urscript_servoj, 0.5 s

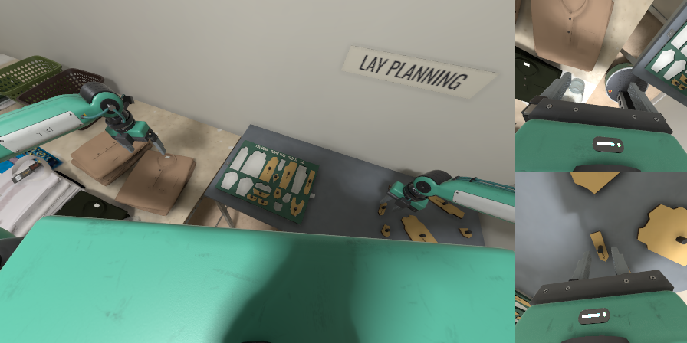R joints 67 81 -107 101 76 -51 65, 415 -535 49, 1 1 -100, -64 -77 -1, 40. L joints 69 77 -77 113 -97 85 -144, 486 437 250, 0 0 -100, 0 -100 0, 110. Torso joints 821. Base. Camera 122 4 746, 52 4 -86, 7 -100 0
servoj([1.1623, 1.4099, -1.8729, 1.7620, 1.3320, -0.8847, 1.1375]) # right
rq_move(163) # right
servoj([1.1960, 1.3478, -1.3401, 1.9729, -1.6994, 1.4769, -2.5196]) # left
rq_move(0) # left
set_torso([0.821])
set_base([0.000, 0.000, 0.0000])

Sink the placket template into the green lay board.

servoj([1.1615, 1.4073, -1.8725, 1.7642, 1.3266, -0.8862, 1.1454]) # right
set_base([0.000, 0.000, 0.0003])
